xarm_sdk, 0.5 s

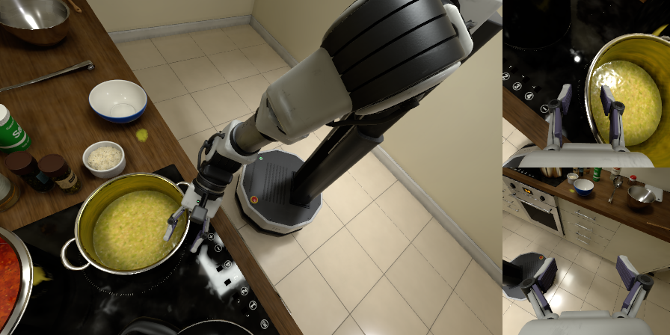R 525 -344 278, 32 76 -57, 94 -30 12, 96. L 457 636 76, 19 65 -74, 98 -15 12, 50. Camera 420 767 626, -13 -54 -83, -96 -15 25
right.set_servo_cartesian([524.8, -344.4, 277.8, 167.7, -54.2, 82.3])
right.set_gripper_position(850)
left.set_servo_cartesian([456.5, 636.0, 76.0, 170.7, -41.8, 87.3])
left.set_gripper_position(441)

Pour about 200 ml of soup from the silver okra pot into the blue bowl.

right.set_servo_cartesian([525.1, -344.5, 277.7, 167.6, -54.2, 82.3])
left.set_servo_cartesian([459.3, 640.0, 63.5, 170.7, -41.8, 87.2])
